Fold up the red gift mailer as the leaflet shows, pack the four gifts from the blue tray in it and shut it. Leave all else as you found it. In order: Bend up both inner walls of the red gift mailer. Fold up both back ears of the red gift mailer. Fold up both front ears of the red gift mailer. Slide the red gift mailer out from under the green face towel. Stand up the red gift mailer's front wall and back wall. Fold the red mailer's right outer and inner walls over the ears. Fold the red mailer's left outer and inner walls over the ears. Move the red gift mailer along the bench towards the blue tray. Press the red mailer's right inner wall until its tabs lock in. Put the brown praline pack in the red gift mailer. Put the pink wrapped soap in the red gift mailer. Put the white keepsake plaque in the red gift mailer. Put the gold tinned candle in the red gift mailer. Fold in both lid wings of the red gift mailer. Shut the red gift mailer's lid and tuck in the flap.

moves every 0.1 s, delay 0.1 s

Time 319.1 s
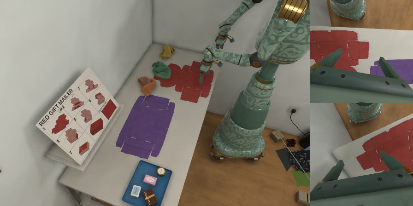C548 R625776639500600500450500413110e675675663 L584772557500600501449501414110e647705522

hold
B500502500
B500508500
B499516500
L499500498 B499524500
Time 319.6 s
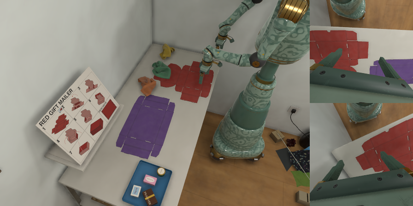C548 R624776637500600499450500413110e675675662 L583772555500600500449500414110e646705521

R499499497 B498531500
B498537500
B498542500
B498547500
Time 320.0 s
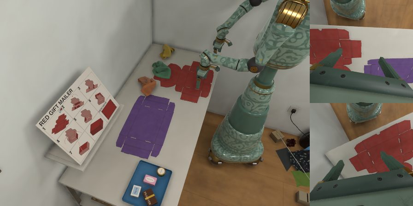C548 R618776625500600500450500413110e669675651 L577772543500600501449501414110e641705510

B497550501
B497551501
B498550500
B498549500
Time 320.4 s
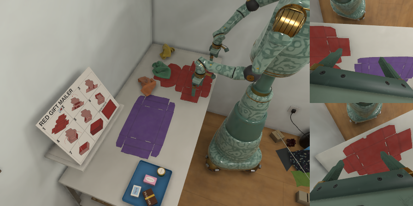C548 R608776606500600500450500413110e660675633 L567772524500600501449501414110e632705492

B498546500
B498542500
B498536500
B498530500
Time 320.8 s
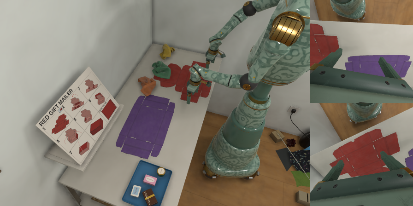C548 R599776590500600500450500413110e650675616 L558772508500600501449501414110e622705475

B499522500
B500514500
hold
hold
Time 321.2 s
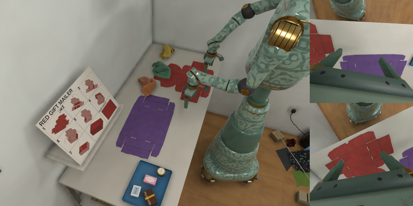C548 R595776582500600500450500413110e646675607 L554772500500600501449501414110e618705466

hold
hold
hold
hold
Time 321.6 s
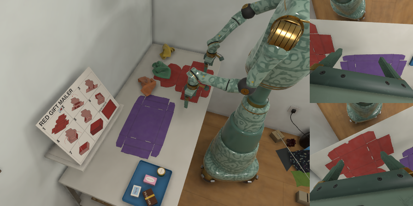C548 R596776583500600500450500413110e646675607 L555772501500600501449501414110e618705466

hold
hold
hold
L499497504501500500500
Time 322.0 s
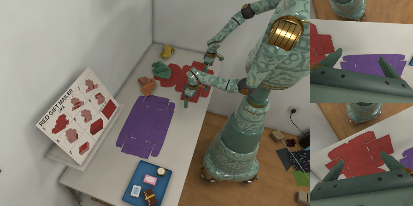C548 R596776583500600500450500413110e646675607 L555772501500600501449501414110e618705466

L495492513502500501500e495499503
L490484527505501503500e489498504
L486475541507502504500e484496507
L485464555510502505500e478493510
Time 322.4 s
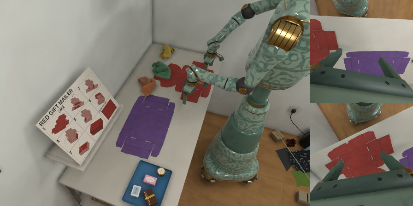C548 R596776583500600500450500413110e646675607 L552767508497600506448503415110e616705467

L487455565511503505500e473491512
L491448571512504505500e469488514
L497441575513505504500e465485516
L505434577514506503500e461479517
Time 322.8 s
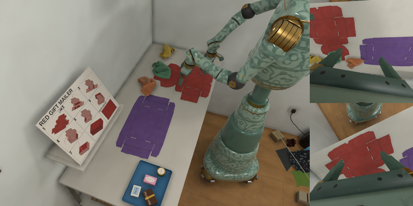C548 R596776583500600500450500413110e646675607 L547748536490597521444512418110e605701472

L513429575513507501500e457473518
L519427568512508499500e454466519
L524429558510507497500e453461517
L527435545507506496500e454455515
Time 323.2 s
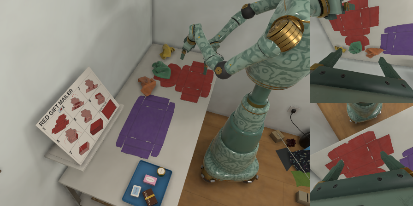C548 R596776583500600500450500413110e646675607 L553715568492592540435526428110e583686482

L529444530503504495500e457450513
L528453517498502494500e461446510
L524462505494500493500e465443508
L518470494491497494500e471444505
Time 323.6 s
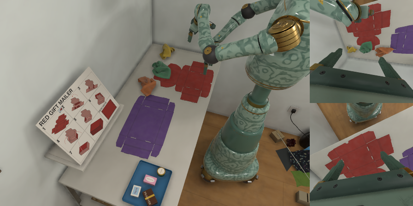C548 R596776583500600500450500413110e646675607 L563697577499592539434529430110e570671485

L511476485489493495500e476445501
L505480479487490495500e480444498
L501483476487488496500e485447498
L497485475488486497500e489452495
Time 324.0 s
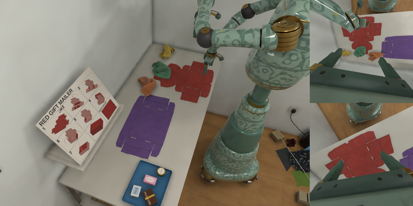C548 R596776583500600500450500413110e646675607 L567688571501597524444521420110e559648486

L495486475489486497500e493458496
Re500499500 L493487477490486497500e496464495
L493489480491488498500e497472495
L494492484493490499500e499479495
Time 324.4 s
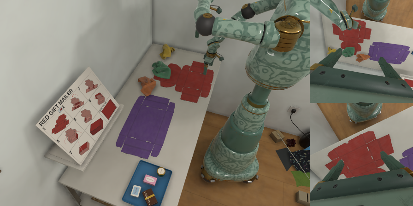C548 R596776583500600500450500413110e646675607 L565683561501599510462510408110e556630484

L496494489496493500500e500483498
L498496494498496500500
hold
hold
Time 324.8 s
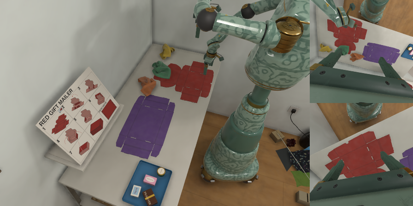C548 R596776583500600500450500413110e646675608 L564681557501600505471505405110e556623482

hold
L501500499
hold
R499499498499502501500
R497499495497504502500e501499498
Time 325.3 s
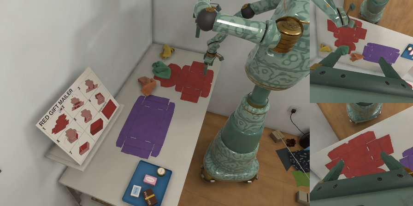C548 R596776583500600500450500413110e646675607 L564681557501600505471505405110e556623482

R495499492494506503500e501498499
R493498489492508504500e501498501
R491497487490511504500e502500503
R487494485488514506500e502499504
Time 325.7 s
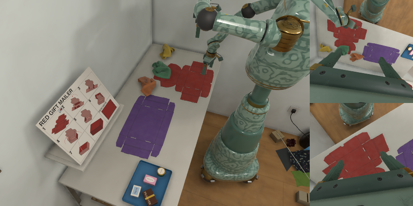C548 R593776579496599491442490419110e646674607 L564681557501600505471505405110e556623482

R483492484486517507500e503498504
R480489483484520508500e503498505
R476485485482523508500e504499505
R471481487480526509500e505499506
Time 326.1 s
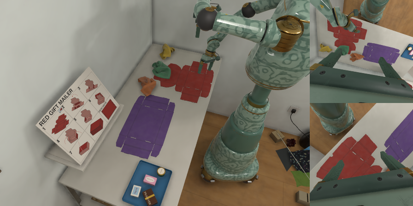C548 R586772572482595473425469441110e647674609 L564681557501600505471505405110e556623482

R467477490479529510500e505498506
R464473496477532510500e505498507
R461469504475535510500e506498507
R459466514474538511500e506498507
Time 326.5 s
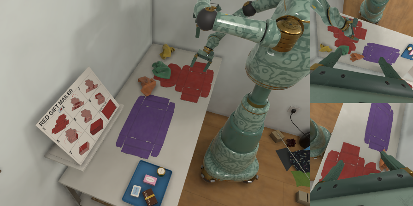C548 R572762569456580459415448491110e648673611 L564681557501600505471505405110e556623482

R459463525474541511500
R461462538473544511500
R465462549472546512500
R471463561472547512500
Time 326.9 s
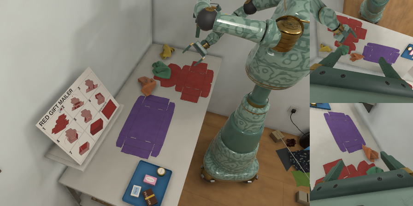C548 R554747580423557470438447558110e650671614 L564681557501600505471505405110e556623482

R476462569472547511500e505494508
R477458572471546510500e498489507
R479455570470544511500e494485506
R484456568468543511500e492484506
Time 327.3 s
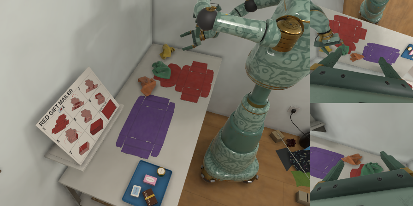C548 R543731608409540507498477597110e652668617 L564681557501600505471505405110e556623482

R491459565468542511500e492483506
R498464561468542511500e492482505
R506469556467541511500e492481505
R511473548467540510500e493481505
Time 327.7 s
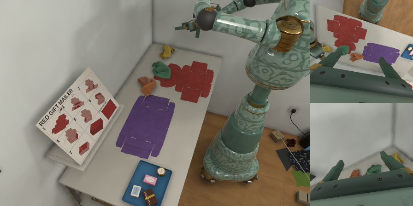C548 R539716635418539542554525580110e649661620 L564681557501600505471505405110e556623482

R515477540467539509500e494481505
R517482530465538510500e494482504
R515484520460538514500e495482504
R511483510455540519500e497482504
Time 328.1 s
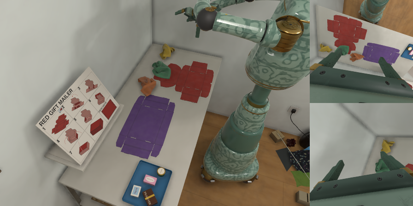C548 R545707650441556558577561520110e647654622 L564681557501600505471505405110e556623482

R507482500452541522500e498482505
R504480494452540522500e499481506
R508479494456539517500e501483506
R522482502463537508500e506484508
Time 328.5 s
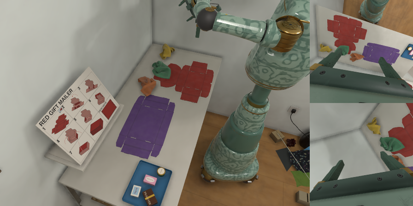C548 R548700650452576543544564436110e646646624 L564681557501600505471505405110e556623482

R540487512470534498500
R552489516475530492500
R554488514479525490500
R550486510482521490500
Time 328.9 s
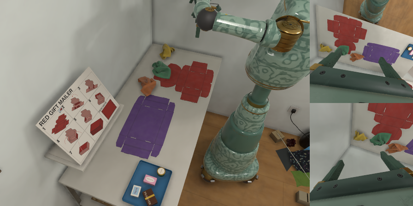C548 R564694655472592527506529405110e651641629 L564681557501600505471505405110e556623482

R544485506484518490500
R539483503485515491500
R535484501487513492500e512493506
R531485501489510494500e510496506
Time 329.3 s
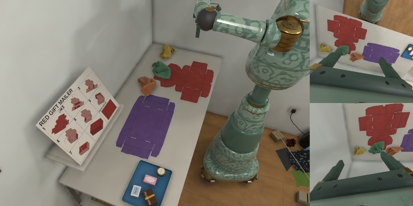C548 R582688658489599510484508402110e658636633 L564681557501600505471505405110e556623482

R526487501491508494500e510497503
R522488501493506495500
R517489500494504496500
R512492500495503498500
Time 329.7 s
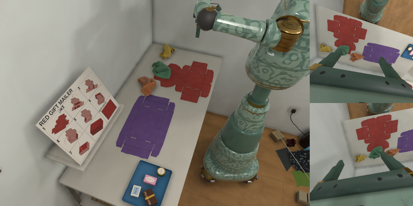C548 R592683659497600499473498404110e662634635 L564681557501600505471505405110e556623482

R508495500497502498500
R505497500499501499500
hold
hold
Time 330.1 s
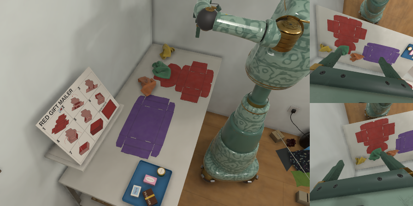C548 R595681659498600496471495404110e663633636 L564681557501600505471505405110e556623482

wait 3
R500499499
hold
hold
R501500499
hold
hold
R500501500 L500501500
R500504500e499507499 L500504500e501503501
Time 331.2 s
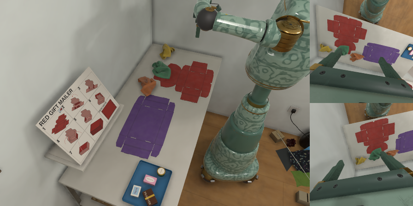C548 R595681659499600496471495404110e664633636 L564681557501600505471505405110e556623482

R500507499e499511500 L500508499e500506501
R501511499e500514500 L501511499e500509500
R500513500e500515500 L500513500e500511500
R501517500e500519500 L500517500e501514501
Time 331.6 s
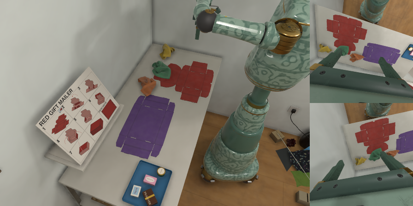C548 R595685658498600495471495404110e664637636 L564685557501600505471505405110e556625482

R501521500e500522500 L500521499e501518501
R500523500e500524500 L501523499e500520500
R500526499e500525500 L501525500e500522501
R500526499e500525500 L500526500e500522501
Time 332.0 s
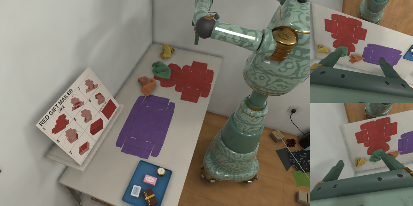C548 R595694659499600496471495404110e664645636 L564694557501600505471505405110e556632482

R501523500e500523501 L500524499e500522500
R501523500e500524501 L500523499e499521500
R500520499e500522501 L501520500e500519501
R500521499e500522501 L501521500e499520501
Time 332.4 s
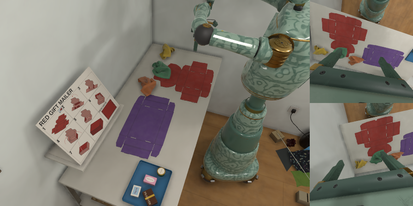C548 R595705659499600496471495404110e664656636 L564705557501600505471505405110e555641482

R501520500e500521501 L501521499e499520501
R501518500e500519501 L500518499e499518500
R500517499e499518501 L500517500e499516501
R500517499e499517501 L500517500e499516501
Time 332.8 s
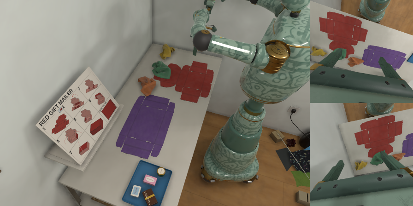C548 R595713659499600496471495404110e664664637 L564713557501600505471505405110e555649482

R500516500e500516501 L501516499e499515501
R501517500e500518502 L501517499e499517500
R501519499e500520502 L500519499e499519501
R500518499e499519502 L500518500e499518501
